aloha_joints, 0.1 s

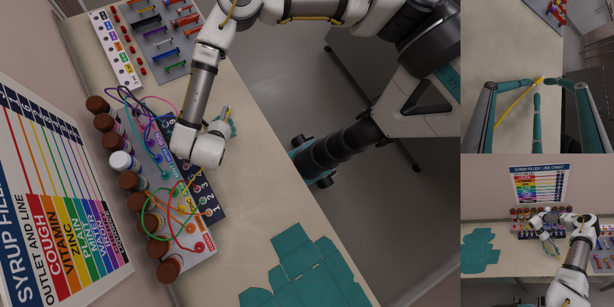R joints 92 34 -118 79 -87 108 56, 432 -307 42, -48 -53 -70, -88 33 35, 32, tips 0 -22 199, 20 11 200, -20 11 200. Torso joints 392. Base. Camera 624 -16 784, -18 -20 -96, -88 48 7
[1.605, 0.593, -2.065, 1.381, -1.517, 1.888, 0.986, 0.18, 0.000, -0.022, 0.199, 0.020, 0.011, 0.200, -0.020, 0.011, 0.200, 0.392, 0.000, 0.000, 0.000]

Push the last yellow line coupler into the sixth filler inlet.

[1.590, 0.661, -2.077, 1.448, -1.533, 1.854, 1.023, 0.18, 0.000, -0.022, 0.199, 0.020, 0.011, 0.200, -0.020, 0.011, 0.200, 0.392, 0.000, 0.000, 0.000]
